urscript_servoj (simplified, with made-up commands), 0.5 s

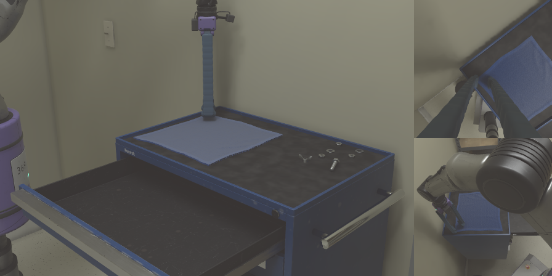R joints -17 35 95 0 50 16, 724 209 999, 0 0 -100, 2 -100 0, 40. Torso joints 197. Camera 750 -1533 1530, -2 94 -35, 100 1 -2
servoj([-0.2925, 0.6165, 1.6551, -0.0001, 0.8698, 0.2753])
rq_move(201)
set_torso([0.197])

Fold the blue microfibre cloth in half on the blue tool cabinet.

servoj([-0.2889, 0.6265, 1.6736, 0.0064, 0.8358, 0.2674])
